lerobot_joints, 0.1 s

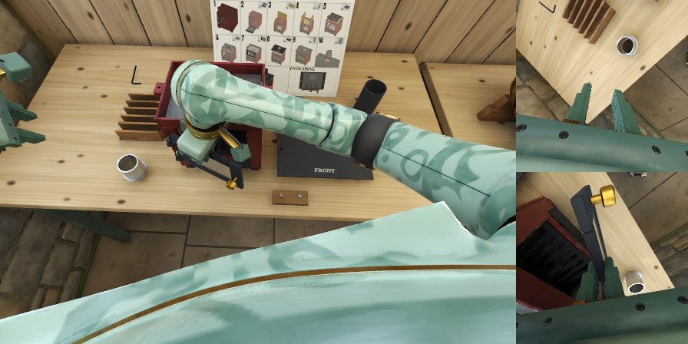R joints 50 9 -64 102 86 -125 69, 403 26 190, 14 15 -98, -74 67 0, 10. L joints 84 68 -82 127 93 -98 8, 453 301 312, 42 6 -91, -90 -14 -42, 31. Torso joints 399. Base. Head -14 64. Camera 107 -15 655, 43 -11 -90, -25 -97 0
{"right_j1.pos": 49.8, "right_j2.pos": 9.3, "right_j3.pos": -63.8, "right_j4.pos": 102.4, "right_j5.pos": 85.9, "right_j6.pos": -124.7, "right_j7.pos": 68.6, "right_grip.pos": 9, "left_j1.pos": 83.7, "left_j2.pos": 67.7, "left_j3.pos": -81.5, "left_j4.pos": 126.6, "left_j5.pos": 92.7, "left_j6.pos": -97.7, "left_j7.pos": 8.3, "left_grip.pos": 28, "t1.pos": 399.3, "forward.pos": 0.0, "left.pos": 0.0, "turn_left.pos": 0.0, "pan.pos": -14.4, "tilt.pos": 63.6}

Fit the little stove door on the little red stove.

{"right_j1.pos": 50.1, "right_j2.pos": 9.1, "right_j3.pos": -63.9, "right_j4.pos": 101.9, "right_j5.pos": 86.7, "right_j6.pos": -125.2, "right_j7.pos": 68.9, "right_grip.pos": 0, "left_j1.pos": 83.7, "left_j2.pos": 67.8, "left_j3.pos": -81.5, "left_j4.pos": 126.7, "left_j5.pos": 92.6, "left_j6.pos": -97.7, "left_j7.pos": 8.4, "left_grip.pos": 28, "t1.pos": 399.4, "forward.pos": 0.0, "left.pos": 0.0, "turn_left.pos": 0.0, "pan.pos": -14.4, "tilt.pos": 63.6}
